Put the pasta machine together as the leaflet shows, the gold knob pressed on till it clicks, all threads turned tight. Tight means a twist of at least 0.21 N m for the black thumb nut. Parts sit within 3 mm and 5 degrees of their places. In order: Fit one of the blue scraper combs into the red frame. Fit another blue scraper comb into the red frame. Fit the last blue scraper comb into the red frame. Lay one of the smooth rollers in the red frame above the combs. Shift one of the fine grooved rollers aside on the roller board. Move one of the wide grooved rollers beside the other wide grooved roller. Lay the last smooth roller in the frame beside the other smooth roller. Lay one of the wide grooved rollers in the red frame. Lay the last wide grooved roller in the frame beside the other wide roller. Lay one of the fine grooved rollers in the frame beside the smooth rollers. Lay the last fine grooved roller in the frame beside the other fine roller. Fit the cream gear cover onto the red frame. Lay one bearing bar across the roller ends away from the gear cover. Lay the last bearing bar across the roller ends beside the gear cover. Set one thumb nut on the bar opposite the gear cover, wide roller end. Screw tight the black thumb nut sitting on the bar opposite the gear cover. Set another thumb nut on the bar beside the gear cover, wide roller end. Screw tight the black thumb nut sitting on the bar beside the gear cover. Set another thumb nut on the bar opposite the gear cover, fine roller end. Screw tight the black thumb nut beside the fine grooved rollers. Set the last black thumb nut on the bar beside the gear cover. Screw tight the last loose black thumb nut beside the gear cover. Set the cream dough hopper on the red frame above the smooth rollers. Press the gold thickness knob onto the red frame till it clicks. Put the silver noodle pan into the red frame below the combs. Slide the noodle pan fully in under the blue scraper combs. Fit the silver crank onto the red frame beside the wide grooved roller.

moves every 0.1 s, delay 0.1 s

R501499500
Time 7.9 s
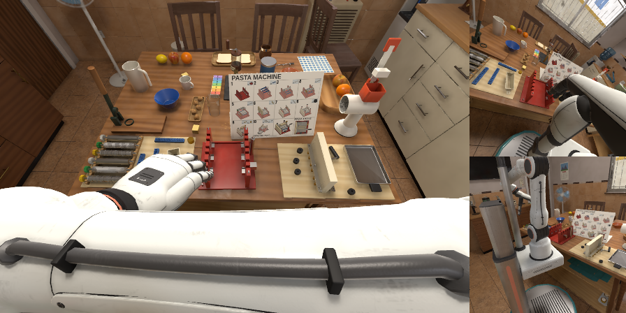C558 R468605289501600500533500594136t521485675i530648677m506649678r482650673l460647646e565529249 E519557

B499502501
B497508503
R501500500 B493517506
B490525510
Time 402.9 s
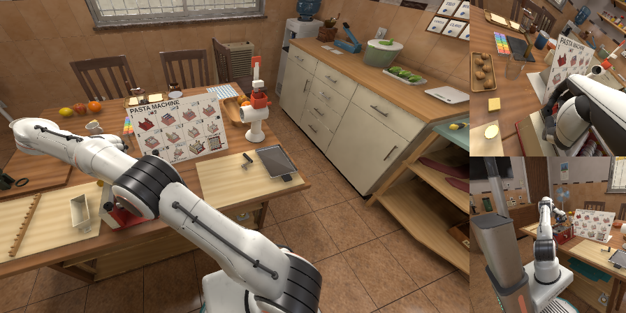C546 R382650385499600500553500585006t516547653i526585655m509564589r486561579l469559572e461578307 E482546

Rt501498500i500501500
Rt501498500i500501500
Rt502495501i500504500m500500501r500500501l500500501
Rt505494501i499506500m500499507r500499502l499499502
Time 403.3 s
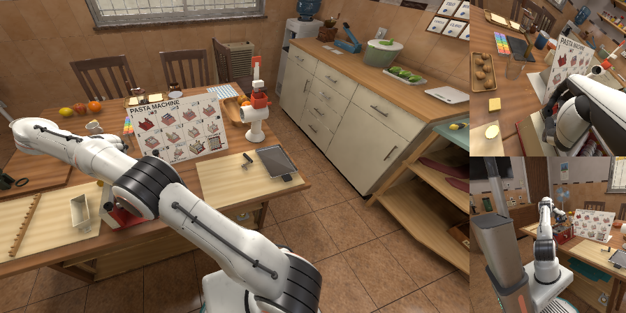C546 R382650385500600500553500585012t517543654i525589655m509564590r486561580l469559572e461578307 E482546

Rt507495501i499507501m500497510r501497509l500497507
Rt507497501i499503501m500498511r500498506l501496507
Rt506498501m499500508r500496506l502498507
R501499500500495500500m499501505r500498505l501500505
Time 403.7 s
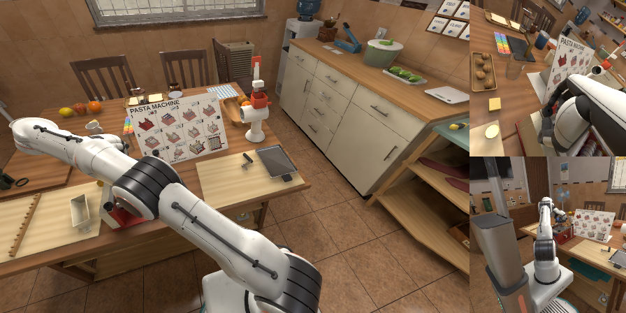C546 R382650385500600500553500585017t524539654i524594656m509561602r486558587l469555580e461578307 E482546

R500498500500490500500m500500503r500498504l501501504
R500497500500486500500t499501500m500500502r500500503l501500503
R500498500501483500500r499501502
R501498500501482501500t498501500l500500501
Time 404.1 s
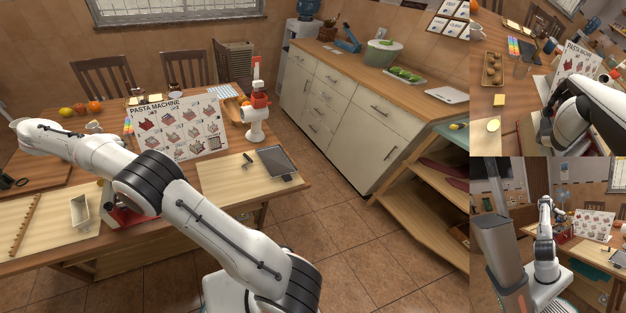C546 R381650385501600500531500595018t526539655i524594656m509562605r486556592l470555584e466570305 E482546

R502498499500482501500r500501502
R502498500500483501500t498502499
R502498500500483501500t496502499
R503498500500482501500
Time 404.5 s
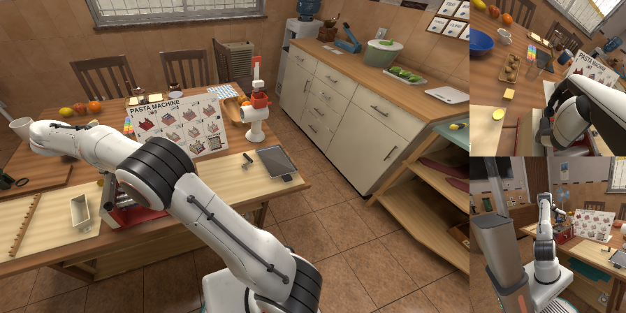C546 R381649385501600499508500600018t527539655i524594656m509562605r486557594l470556585e472562304 E482546

R504498500501482501500t495502499
R504498501501482501500t494502499
R505498501500482500500t492502498
R505497502500482500500t491502498
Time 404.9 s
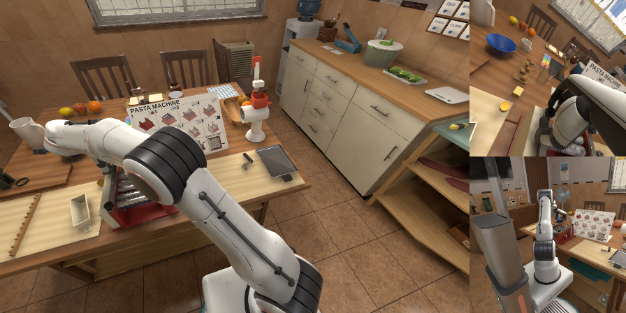C546 R380649385501600500480500598016t530540655i524594656m509562605r486557594l470556585e478556303 E482546

R506497502500482501500t489501498
R504497501499482502500t497499500
R501499499499482501500t503498501
R500499500500482501500t504499501
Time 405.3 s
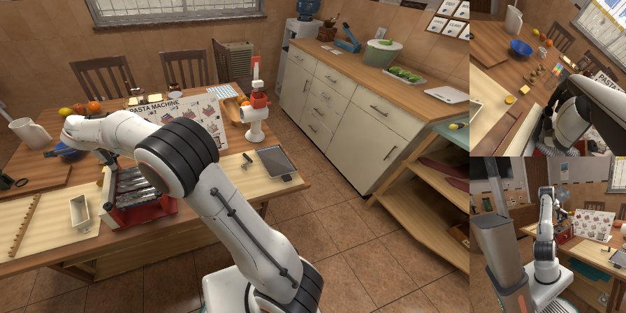C546 R381649385501600500451501587016t522540654i524594656m509562605r486557594l470556585e483553304 E482546

R501499500500482501500
R501498500500482501500
R501498500499483501500
R501498500499483501500
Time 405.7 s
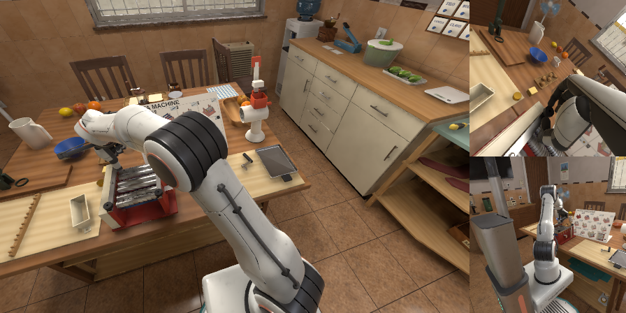C546 R381649385501600500430501571017t524540654i524594656m509562605r486557594l470556585e486552306 E482546

R502498500500483501500
R501498500500484501500
R501498500499487501500
R501499499499492501500
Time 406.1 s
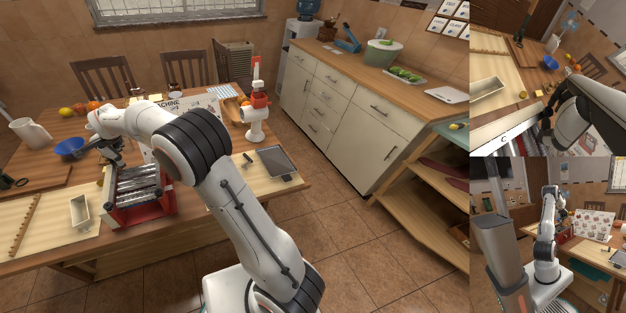C546 R381649385501600500417500555017t524540654i524594656m509562605r486557594l470556585e487552308 E482546

hold
hold
hold
R500499499
R497499493500499500500
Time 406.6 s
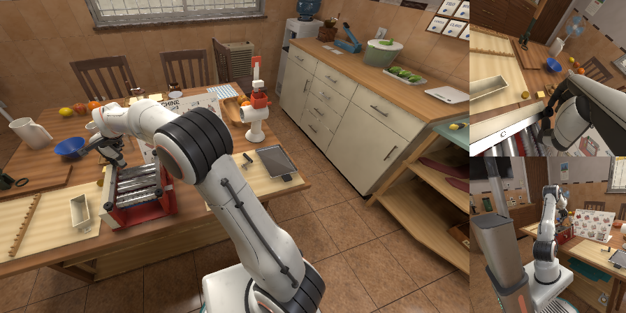C546 R381649385500600500415500553017t524540654i524594656m509562605r486557594l470556585e487552309 E482546

R495499487
R501498485500500500500
R509498490
R517499509
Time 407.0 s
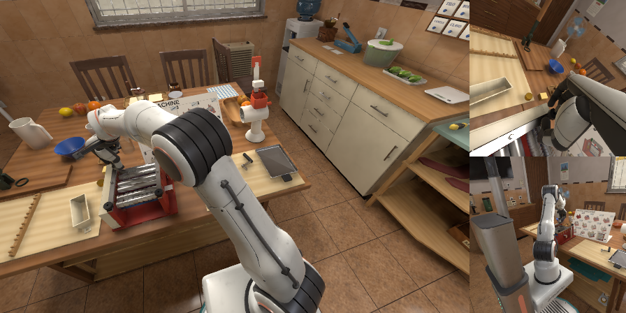C546 R380649381500600500415500553017t524540654i524594656m509562605r486557594l470556585e488550306 E482546

R519499527
R507500532
R490500521i500494498
R476499494
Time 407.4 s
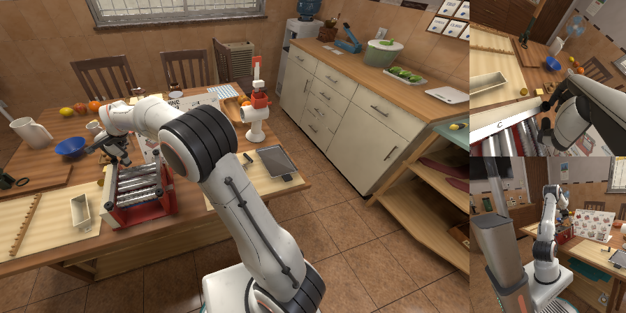C546 R383649390500600499415500553017t524540654i524594657m509562605r486557594l470556585e487554312 E482546

R479499472i500499500
R497498469t504502500
R514498477t508506499
R526498506t502502500
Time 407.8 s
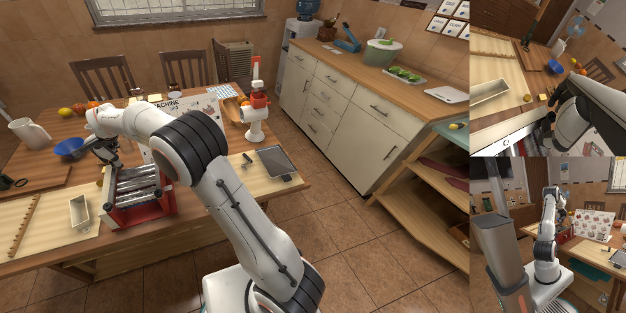C546 R378649381500600500415500553017t524539655i524594656m509562605r486557594l470556585e488551306 E482546

R523499527
R507500532t499499500
R490500521t499499500i500494498
R476499493
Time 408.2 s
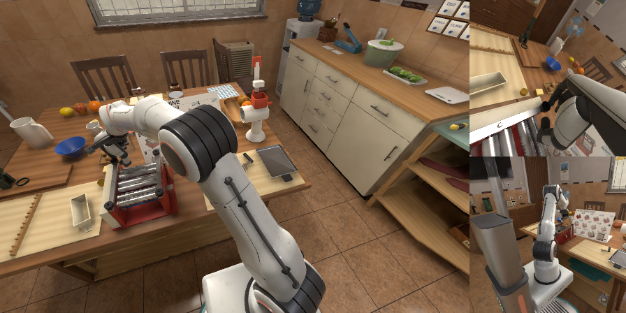C546 R383649390500600499415500553017t524540655i524594657m509562605r486557594l470556585e487554311 E482546

R478499472i500499500
R497498469
R514499479t506506499
R526499507
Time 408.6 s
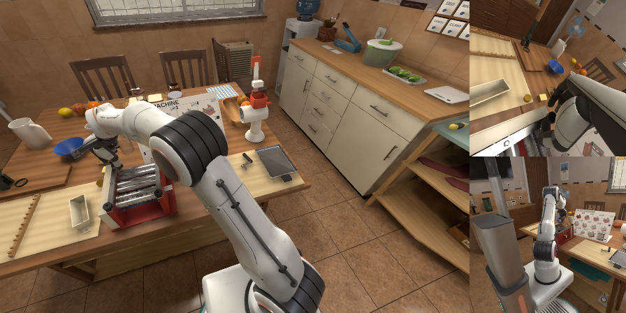C546 R380649381500600500415500553017t524539655i524593657m509562605r486557594l470556585e488551307 E482546

R523499527t500501500
R507500532
R490500522
R477499493t500499500
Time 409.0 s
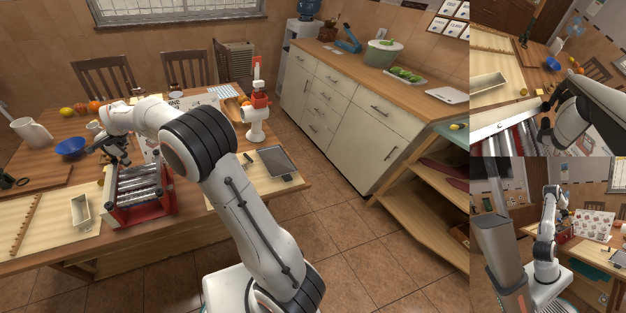C546 R383649390500600499415500553016t524540655i524594657m509562605r486557594l470556585e487554312 E482546

R479498472
R497498468
R514498478t507506499
R526499506t502502500
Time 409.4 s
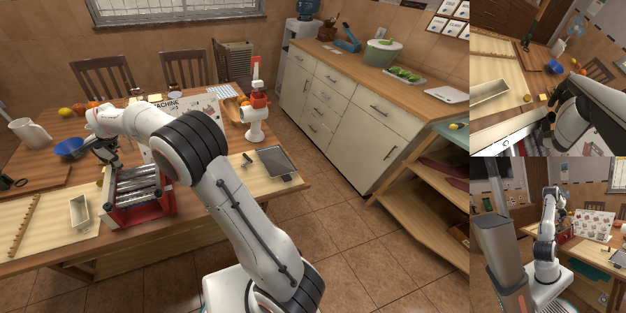C546 R379649381500600500415500553018t524539655i524593657m509562605r486557594l470556585e488551307 E482546

R523499527t500501500
R507500532t499500500
R490500521i500494498
R477499493
